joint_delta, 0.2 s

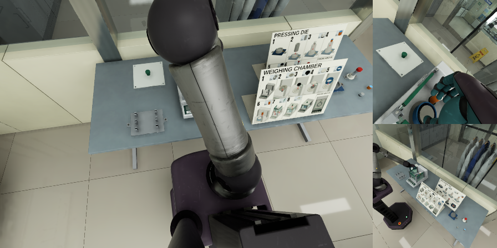R joints -34 35 -45 112 92 31 -90, 558 37 239, 1 3 -100, 97 24 2, 40, tips 15 19 124, 21 74 125, 4 74 125, -13 75 121, -27 77 109. Torso joints 783. Base. Camera 2 145 846, 42 -7 -91, -16 -99 0

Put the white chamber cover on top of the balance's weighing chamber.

R472561515393433497624501t500500500i500500500m500500500r500500500l500500500 B500500500
